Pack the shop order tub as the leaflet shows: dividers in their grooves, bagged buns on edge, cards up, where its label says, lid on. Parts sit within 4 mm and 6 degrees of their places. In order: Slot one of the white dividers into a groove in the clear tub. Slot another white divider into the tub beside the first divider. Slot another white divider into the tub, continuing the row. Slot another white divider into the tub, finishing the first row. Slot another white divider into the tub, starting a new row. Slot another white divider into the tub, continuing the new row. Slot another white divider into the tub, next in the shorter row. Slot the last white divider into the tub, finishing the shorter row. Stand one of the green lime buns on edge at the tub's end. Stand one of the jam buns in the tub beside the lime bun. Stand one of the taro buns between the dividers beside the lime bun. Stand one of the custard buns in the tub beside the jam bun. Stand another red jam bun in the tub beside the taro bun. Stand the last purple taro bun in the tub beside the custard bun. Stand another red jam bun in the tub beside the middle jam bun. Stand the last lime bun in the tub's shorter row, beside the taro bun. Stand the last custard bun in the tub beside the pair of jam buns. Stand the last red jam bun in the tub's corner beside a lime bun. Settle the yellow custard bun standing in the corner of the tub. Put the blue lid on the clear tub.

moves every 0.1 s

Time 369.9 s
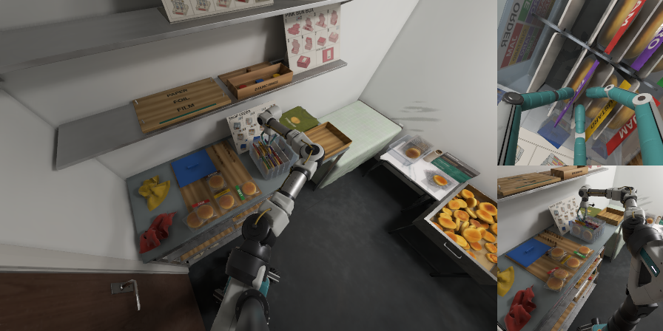C556 R534730447498600505410501457019t500484700i514508700m486508700e567645355 E432556

hold
R500496498
R500493498
R500488498e497504502
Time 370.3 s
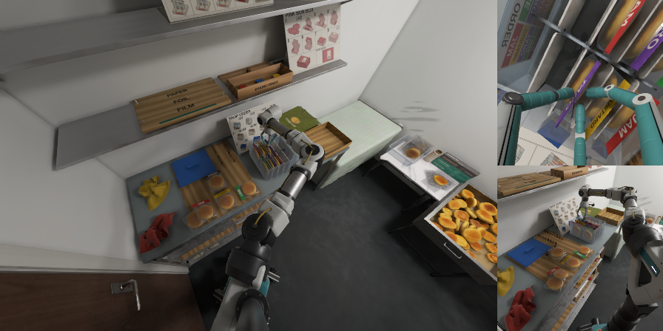C556 R534729447498600505410501457019t500484700i514508700m486508700e567645355 E432556

R500484498e497506503
R500481498e497505503
R500481498e496502503
R500487498
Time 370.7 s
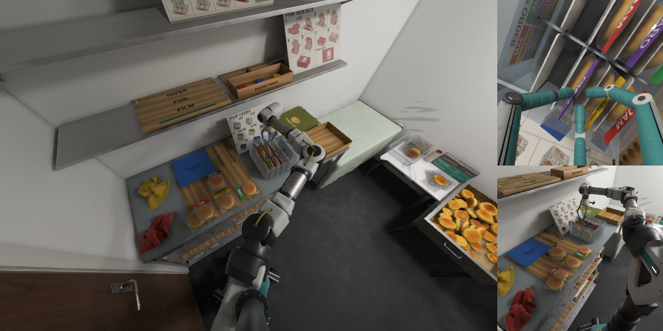C556 R534724447498600505410501457020t500484700i514508700m486508700e567645354 E432556

hold
R500497499
hold
hold
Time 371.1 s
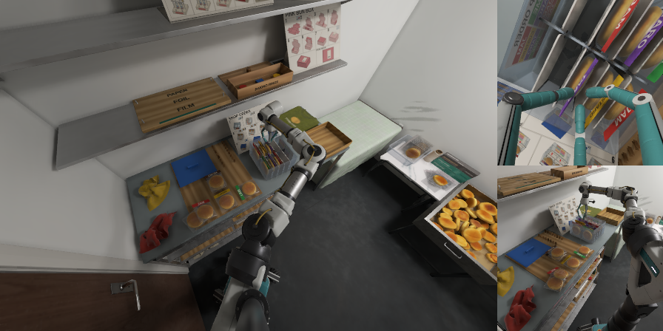C556 R534722447498600505410501457020t500484700i514508700m486508700e567645354 E432556

R501501498500503501500
R503505499500504501500
R504510499500504501500
R502514500500503500500
